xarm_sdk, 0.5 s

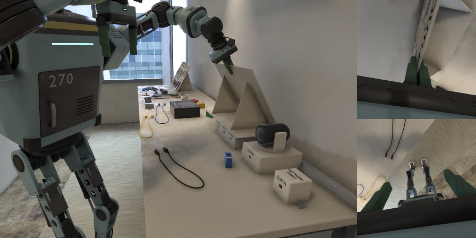R 362 -50 405, 0 0 -100, 0 -100 0, 110. L 581 447 308, 39 33 -86, -71 -49 -51, 3. Base. Camera 786 -583 417, -40 86 -31, 91 41 -1
right.set_servo_cartesian([362.4, -49.8, 404.6, -179.9, 0.0, -0.1])
right.set_gripper_position(850)
left.set_servo_cartesian([580.6, 447.3, 308.5, -149.3, 2.6, -53.8])
left.set_gripper_position(22)
base.move(0.0, 0.0, 0.0)

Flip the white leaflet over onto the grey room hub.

right.set_servo_cartesian([362.0, -50.0, 404.7, -179.9, 0.0, -0.1])
left.set_servo_cartesian([580.4, 447.0, 308.2, -149.0, 2.6, -53.8])
left.set_gripper_position(1)
base.move(-0.1, 0.0, 0.0)
